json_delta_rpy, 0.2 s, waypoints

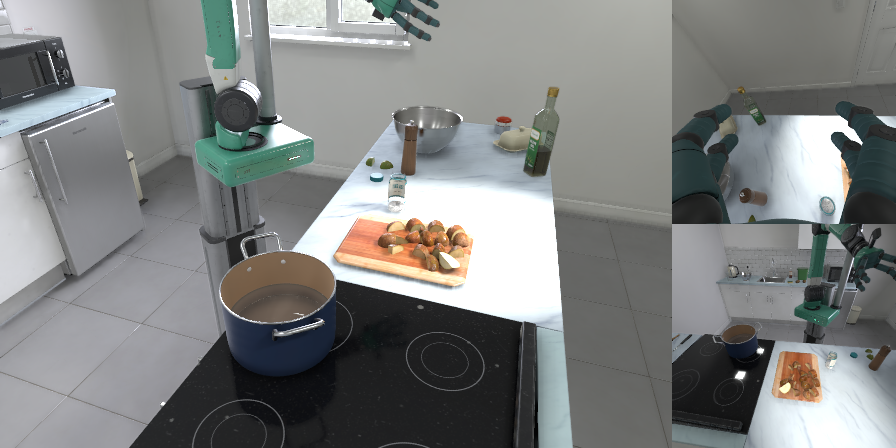R 368 390 513, 58 69 -43, 68 -70 -21, 107, tips 18 -62 147, 18 61 147, -18 61 147, -18 -61 147. Camera 1218 -558 678, -68 52 -51, 61 79 -1

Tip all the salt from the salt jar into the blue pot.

{"arm": {"position": {"x": -14.3, "y": 27.1, "z": -44.5}, "rotation": {"roll": 1.2, "pitch": 5.5, "yaw": 2.6}, "grip": 0.76, "thumb": {"thumb_x": 0.0, "thumb_y": 6.0, "thumb_z": 0.0}, "index": {"index_x": 0.0, "index_y": -4.0, "index_z": 0.0}, "middle": {"middle_x": 0.0, "middle_y": -4.0, "middle_z": 0.0}, "ring": {"ring_x": 0.0, "ring_y": 4.0, "ring_z": 0.0}}}
